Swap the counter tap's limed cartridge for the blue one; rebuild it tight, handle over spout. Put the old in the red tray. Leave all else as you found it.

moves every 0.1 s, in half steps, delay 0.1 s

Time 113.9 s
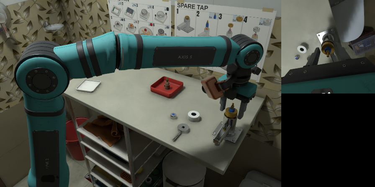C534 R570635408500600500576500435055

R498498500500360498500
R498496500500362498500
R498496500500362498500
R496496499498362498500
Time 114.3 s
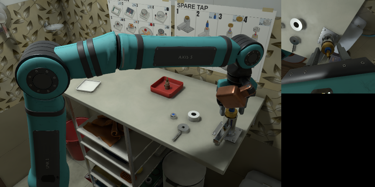C534 R570635408500600501599500513055

R496498497498360498500
R496498497500360498500
R498498498500362500500
R498496500500362500500
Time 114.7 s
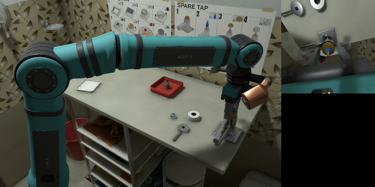C534 R570635408500600500556500583055

R498496500500362500500
R498496500500362498500
R498498498500362498500
R498498500500362498500
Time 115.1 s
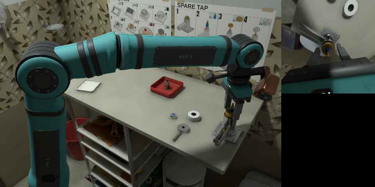C534 R570635408500600500477500597055

R496498499500360500500
R496496499500360500500
R496496497500362500500
R498496498500362500500
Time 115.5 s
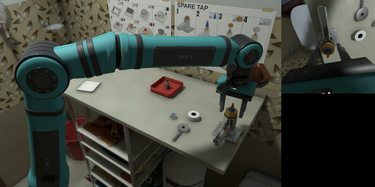C534 R570635408500600500412500548055

R498498498500362500500
R498498500500362500500
R498498500500362500500
R498496500500362500500
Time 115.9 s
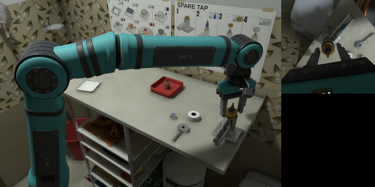C534 R570635408500600500406500467055

R498496498500360500500
R498496498500362502500
R498496500500368502500
R498498500500408500500
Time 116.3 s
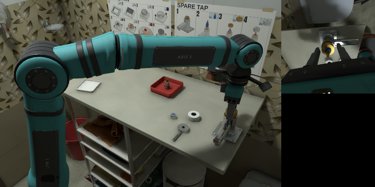C534 R570635408500600500461500408055

R496498499500452500500
hold
hold
hold
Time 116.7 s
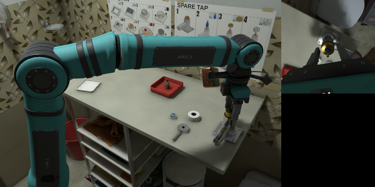C534 R570635408500600500502500400055

R498496500500502500460
R498496500500500500460
R498498500500500500460
R498498498500500500490
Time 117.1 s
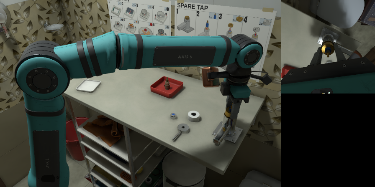C534 R570635408500600500501500400039

R498498498500526500490
R498498498500570500490
R498498498500610500500
R498498498500632500500
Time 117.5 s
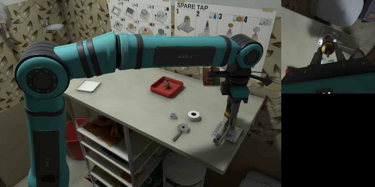C534 R570635408500600500487500401038

R498498498500638500500
R498498498500640500500
R498498498500640500500
R498498498500640500500
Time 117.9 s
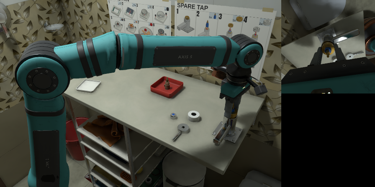C534 R570635408500600500420500440038

R498498498500640500500
R498498498500640500500
R498498498500640500500
R498498498500640500500
